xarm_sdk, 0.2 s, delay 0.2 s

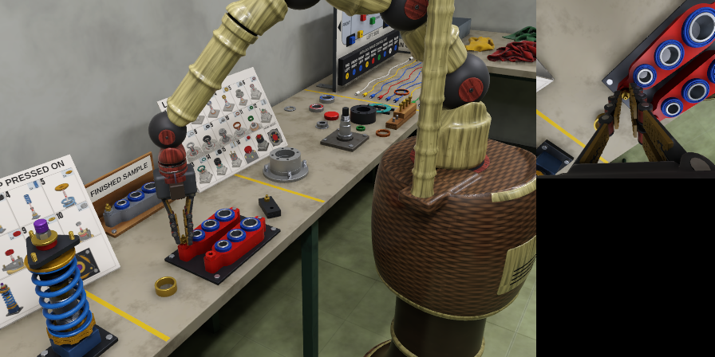R 388 554 77, 0 0 -100, -42 -91 0, 13. Base. Camera -576 1043 799, 69 -54 -48, -64 -77 -5
arm.set_servo_cartesian([388.4, 554.4, 77.4, -179.8, -0.2, -25.0])
arm.set_gripper_position(81)
base.move(0.0, 0.0, 0.0)

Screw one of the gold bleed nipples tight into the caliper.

arm.set_servo_cartesian([388.5, 554.2, 77.4, -179.7, 0.0, -74.8])
arm.set_gripper_position(50)
base.move(0.0, -0.1, 0.0)
